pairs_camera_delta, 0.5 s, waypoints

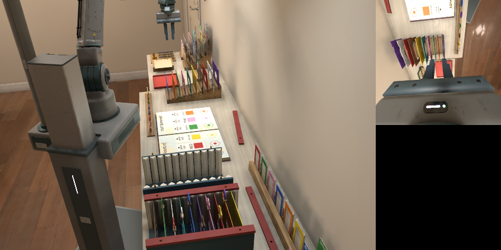R -86 -423 1668, 5 85 52, -99 11 -8, 19. Base. Camera 847, -5 -85 -52

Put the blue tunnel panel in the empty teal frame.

position x=-23 y=+154 z=+133 rotation rx=+0.0 ry=+0.0 rz=-0.1 | base forward=+0 left=+0 turn_left=+0.0
